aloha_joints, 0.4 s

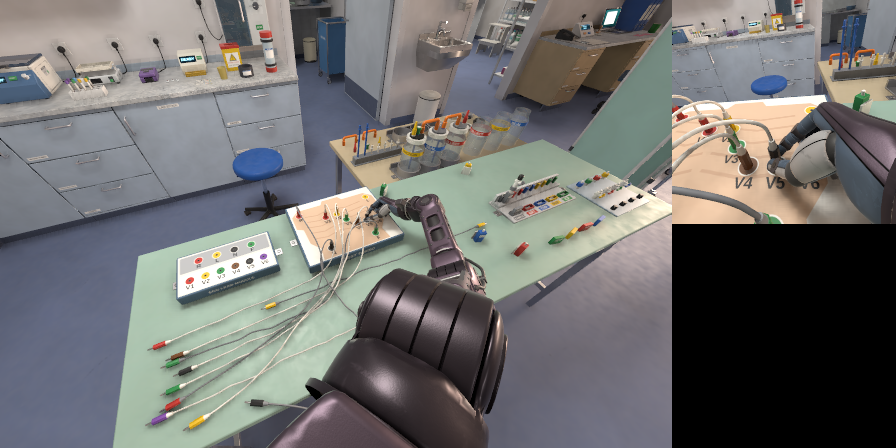R joints -15 41 54 59 89 -59 -12, 314 -596 902, 55 48 -68, 66 -75 0, 0, tips 14 30 104, 14 49 106, 5 38 53, -9 36 47, -19 35 42. Torso joints 761. Base. Head -56 48. Camera 92 -68 1482, 37 -56 -74, -83 -55 0
[-0.256, 0.712, 0.938, 1.029, 1.554, -1.026, -0.213, 0.00, 0.014, 0.030, 0.104, 0.014, 0.049, 0.106, 0.005, 0.038, 0.053, -0.009, 0.036, 0.047, -0.019, 0.035, 0.042, 0.761, 0.000, 0.000, 0.000, -0.986, 0.830]

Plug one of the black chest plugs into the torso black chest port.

[-0.254, 0.715, 0.929, 1.026, 1.545, -1.025, -0.203, 0.00, 0.016, 0.053, 0.094, 0.017, 0.026, 0.095, 0.005, 0.038, 0.053, -0.009, 0.036, 0.047, -0.018, 0.035, 0.042, 0.761, 0.000, 0.000, 0.000, -0.985, 0.831]
